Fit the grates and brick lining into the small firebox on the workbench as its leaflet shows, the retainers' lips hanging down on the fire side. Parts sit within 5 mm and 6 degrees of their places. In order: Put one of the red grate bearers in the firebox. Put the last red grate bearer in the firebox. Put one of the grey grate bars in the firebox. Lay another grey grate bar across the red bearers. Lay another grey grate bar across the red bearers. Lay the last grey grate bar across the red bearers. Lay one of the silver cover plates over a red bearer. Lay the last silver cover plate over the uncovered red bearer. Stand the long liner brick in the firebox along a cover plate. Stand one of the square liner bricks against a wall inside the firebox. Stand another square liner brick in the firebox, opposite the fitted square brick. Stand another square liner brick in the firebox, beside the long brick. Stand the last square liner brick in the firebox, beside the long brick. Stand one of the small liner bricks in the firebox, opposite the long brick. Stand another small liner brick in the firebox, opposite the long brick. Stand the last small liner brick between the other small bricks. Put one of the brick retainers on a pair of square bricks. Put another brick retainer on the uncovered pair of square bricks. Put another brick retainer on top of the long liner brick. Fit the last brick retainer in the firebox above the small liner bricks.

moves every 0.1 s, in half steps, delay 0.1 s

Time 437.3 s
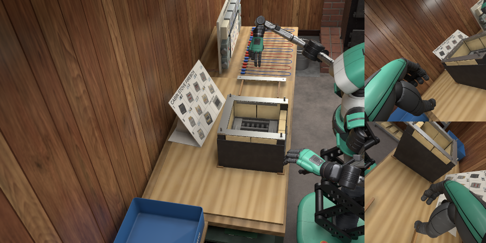C539 R577781712499600499473499404044t515517624i524577626m506576626r490540566l479539560e648766703 L576756488463582544553558438042t515482625i522425626m504425625r487424622l472423609e672778460

R503526503501498498500
hold
hold
R500500500
B500499500
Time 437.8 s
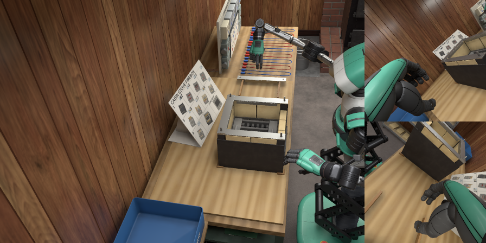C539 R579786714500600500476500403044t515517624i524577626m506577626r490540566l479539560e648768704 L576756488463582544553558438042t515482625i522425626m504425625r487424622l472423609e672778460

B500492500
B501480500
B501467501
B501457501
L504494514 B501452501
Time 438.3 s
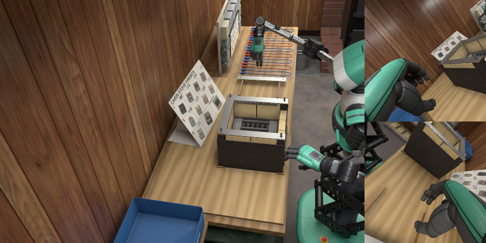C539 R580786723500600501477501403044t515517624i524577626m506577626r490540566l479539560e650768711 L578757496463582544553558438042t515482625i522425626m504425625r487424622l472423609e674778468

B501453500
B501461500
B501472500
B501486501
hold
